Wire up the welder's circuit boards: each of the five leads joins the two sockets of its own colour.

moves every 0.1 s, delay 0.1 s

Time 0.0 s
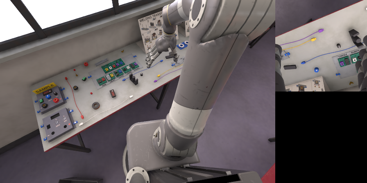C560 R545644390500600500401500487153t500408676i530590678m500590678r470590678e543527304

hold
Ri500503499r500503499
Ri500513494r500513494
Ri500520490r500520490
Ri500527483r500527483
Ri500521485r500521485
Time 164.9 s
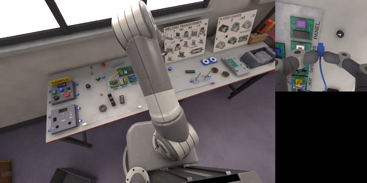C560 R533682400495600496541498409008t500483658i530607670m500514660r470606670e507552331

R481498504493502517500t500513492i500498501m500480488r500498502
R481499503492502517500i500497501r500498502
R480501503492502517500m500479487r500497502
R480503503493502517500t500514491i500498501m500478486
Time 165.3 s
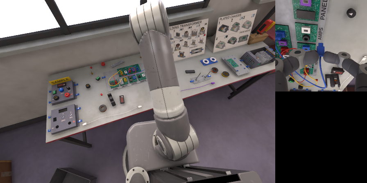C560 R524681401471594485539498408007t500483658i530603672m500514660r470604672e518555339

R479504503493502517500i500498501r500498501
R478505503492502517500t500515490m500477485r500498501
R477507503492502518500i500498502r500497501
R476510503493502518500t500516490i500498502m500476484r500497501
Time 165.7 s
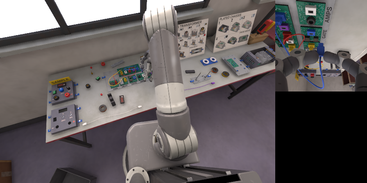C560 R513683403448582477537497407007t500483658i530602673m500514660r470601673e527562347

R475516503494502516500
R474522503494501513500t500517489i500498501m500475483r500498501
R479527502496501508500m500474482
R487528501t500516489i500498500m500475483r500497502
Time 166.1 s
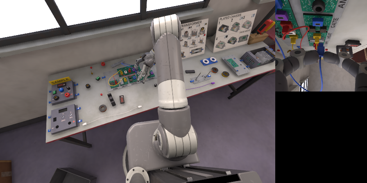C560 R503691404433569471536496407007t500484658i530599675m500514660r470598674e532574355

R493523500t500517488i500498501m500474482
R498517500t500517489i500496501m500474483r500497501
R500509500t500513491i500494503m500479487r500495502
Rt500510494i500493503m500484491r500494502
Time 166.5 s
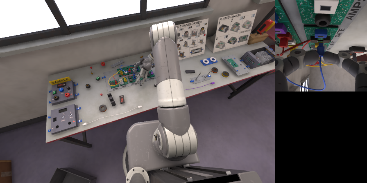C560 R501699404433568472535496407007t500484658i530595676m500514660r470594676e532580358

Rt500509494i500496502m500486492r500497501
Ri500499500r500500501
Ri500502499r500502499
hold
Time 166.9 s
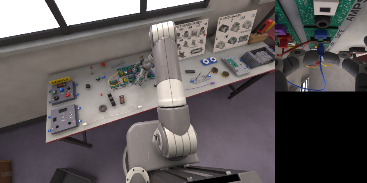C560 R501699404433569472535496407007t500484658i530592678m500514660r470593677e532580358

hold
hold
R501504500501501500500
R502507500
R501507500
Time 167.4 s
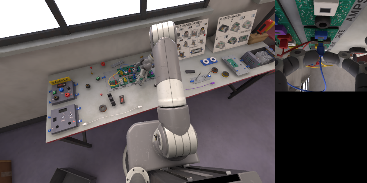C560 R501700404433569473535497406007t500484658i530593677m500514660r470593677e532580358

R500504501500501501500
R500502500t500509495i500501499m500485492r500501500
R501501500500500500500
R500500500
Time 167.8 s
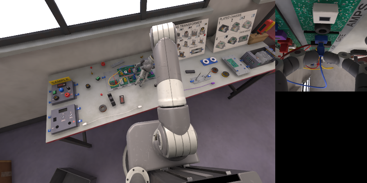C560 R501702404432568473534497406007t500483659i530593677m500514660r470594676e532581358

hold
hold
hold
hold
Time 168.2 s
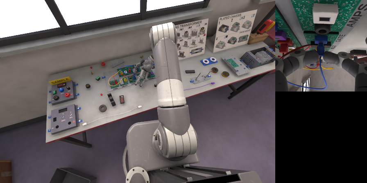C560 R501702404432568473534497406007t500483659i530594676m500514661r470594676e532581358

R500501499
hold
R500502500
R500503500
R500503500
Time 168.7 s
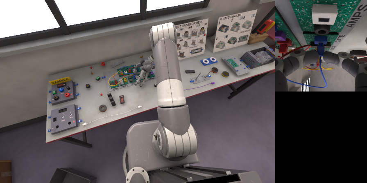C560 R501702404432568473534497406007t500483659i530594676m500514661r470594676e532582359

Rt500512493i500501500m500483490
R499502499t500513492m500480488
Rt500515491m500477486
Rt500517490m500475484
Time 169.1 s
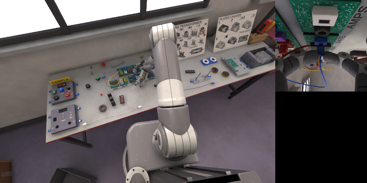C560 R501703404432568473534497406007t500483659i530595676m500514660r470594676e532582359

Rt500518488m500473481
Rt500519487m500471480
Rt500522485m500467475r500501500
R500501500t500525482m500464471
Rm500463470
R499503500t500526481
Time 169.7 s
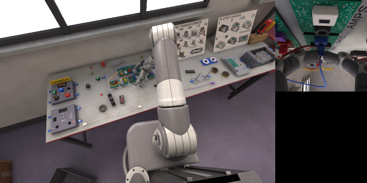C560 R501702404432568473534497406007t500484659i530595676m500514660r470595676e532582359

R499504499m500462470r500499500
R499505499
R498506499
hold
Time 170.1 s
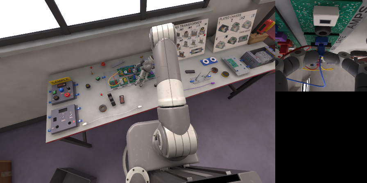C560 R501703405432568474534497406007t500484659i530595676m500514660r470594676e532582359

hold
R499503499t500525481m500463471
R499500499t500524483m500465474
R500499499502502500500
R500498498504504501500t500522484m500467476
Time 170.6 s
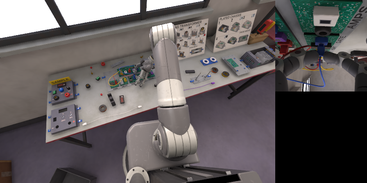C560 R501702404432568474533497406007t500484659i530595676m500514660r470594676e532581358

R500498498504504502500t500521485i500499501m500469478
R501498499504503501500t500518488i500497501m500473482r500498501
Rt500515490i500495502m500478486r500496502
R500500500t500512492m500483490
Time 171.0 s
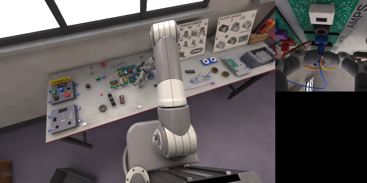C560 R501702404430569482528504404007t500484660i530593677m500513661r470593677e532577357

R500501500t500512493i500499500m500483491r500499500
Ri500502499r500502499
hold
hold
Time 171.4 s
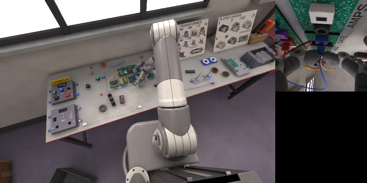C560 R501702404430569482528504404007t500484660i530592677m500513661r470592677e532578357

hold
Ri500502499r500502499
R500501500
R500502500
R500503500t500512492m500482489
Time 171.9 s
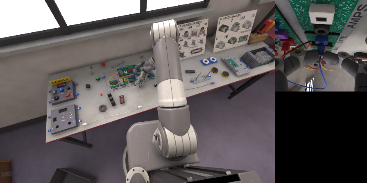C560 R501702404430569482528504404007t500484660i530594676m500513661r470594676e532578357

R500504500t500514491m500479487
R499504500t500516489m500476484
R499505500t500518488m500474483
R499505499t500520486m500471480
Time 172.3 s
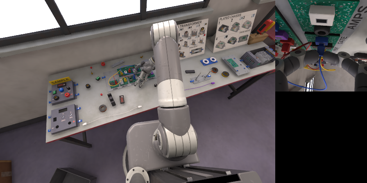C560 R501703404430569482528504404007t500484660i530594676m500513661r470594676e532578357

R499505499t500521485m500469478
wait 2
R499505499
R499507499t500525481m500464471
R498508499t500526480m500462470
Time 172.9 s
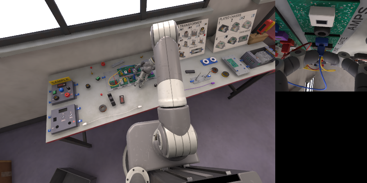C560 R501703404429569482528504404007t500484660i530594676m500514661r470594676e532579358

R498508499m500462469
R498507498
hold
hold
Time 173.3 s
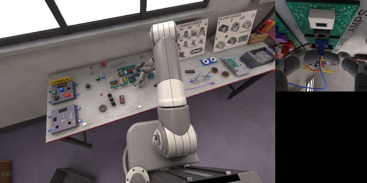C560 R501704404430569482528503404007t500484660i530594676m500514661r470594676e532579358

R498507498499500500500
R497508498498500500500
R497508498498500500500
R497508498498500499500
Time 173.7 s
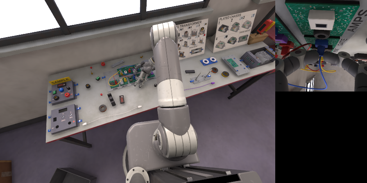C560 R501704405430568480528502404007t500484660i530594676m500514661r470594676e532580358

hold
hold
R498505499m500462470
R499502499t500519486i500508497m500471479r500508496
R499502500499500500500t500504495i500517491m500491493r500517491
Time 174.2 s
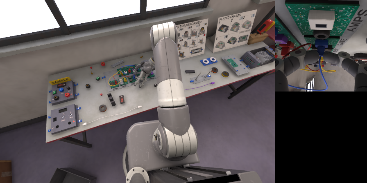C560 R501704404430569480528501404007t500484660i530595676m500514661r470595676e532580358

Rt500493499i500522487m500507499r500525485
R499501500t500491499i500519487m500510499r500517489
R500499500t500490500i500514489m500511501r500514489
R502494500t500495500i500508493m500506501
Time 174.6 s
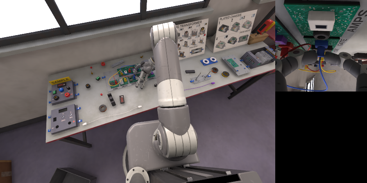C560 R501704404430568479528500404019t500478658i530618662m500520659r470618662e533580358

R504490501t500499499m500501500
R510486502
R516482500500500499500m500499500
R521477494501500496500i500501500
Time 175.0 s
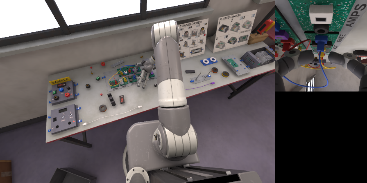C560 R504699405430569480528500404025t500475657i530624657m500523660r470625657e534576356

R522472487503500492500
R517473480504499487500
R512478475504499484500
R507483473504499483500
